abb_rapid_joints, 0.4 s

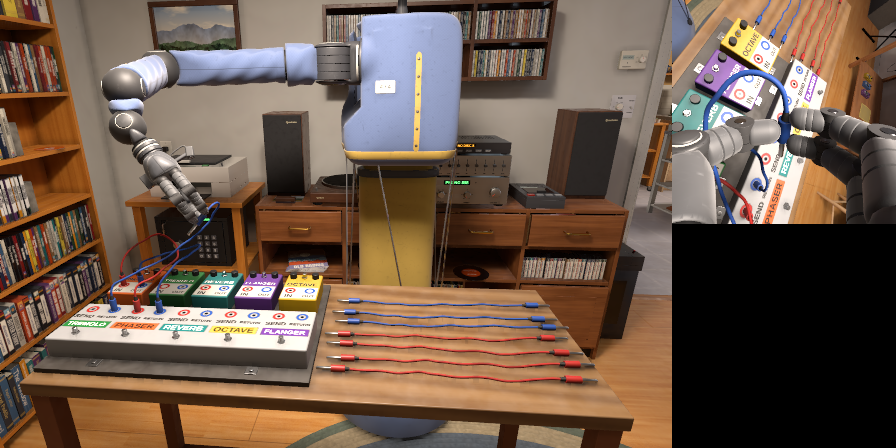R joints 89 76 -97 99 -55 30 91, 718 -461 254, 17 64 -75, 83 32 46, 6, tips 0 -15 159, 15 14 159, -15 14 161. Torso joints 816. Base. Camera 1541 -42 537, -94 -13 -33, -13 99 -1
MoveAbsJ [89.1,75.6,-97.2,99.0,-54.5,30.0,91.2], vmax, fine, tool0;
g_MoveTo 6.3;
Set_thumb [0.0,-14.8,158.7];
Set_index [15.2,14.3,158.6];
Set_middle [-15.2,13.6,161.4];
Set_torso [816.2];
Set_base [0.0,0.0,0.0];

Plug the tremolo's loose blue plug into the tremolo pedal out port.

MoveAbsJ [86.3,80.5,-93.8,96.5,-54.9,37.5,116.8], vmax, fine, tool0;
g_MoveTo 0.0;
Set_thumb [0.0,-0.9,150.2];
Set_index [15.2,6.5,154.2];
Set_middle [-15.2,-3.4,150.5];
